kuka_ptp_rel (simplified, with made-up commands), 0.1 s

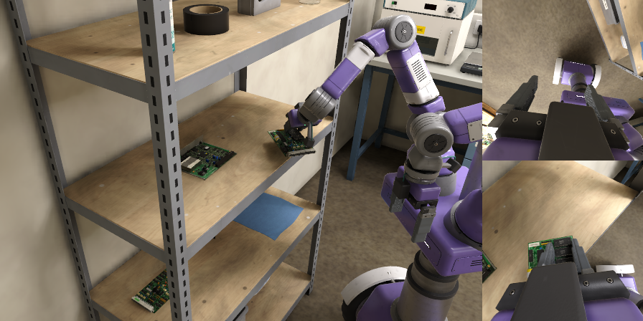R joints -8 21 0 114 -70 75 130, 428 -317 1014, 8 -71 -70, -99 -11 0, 35. L joints -24 -5 -17 121 -23 67 17, 320 220 1047, 0 0 -100, 0 -100 0, 94. Torso joints 174. Camera 833 903 1687, -16 -83 -53, -98 18 1

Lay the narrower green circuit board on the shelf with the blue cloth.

R: PTP_REL {A1 -2.25, A2 1.07, A3 1.11, A4 0.39, A5 1.60, A6 1.75, A7 2.43}
R: GRIP(0.3)
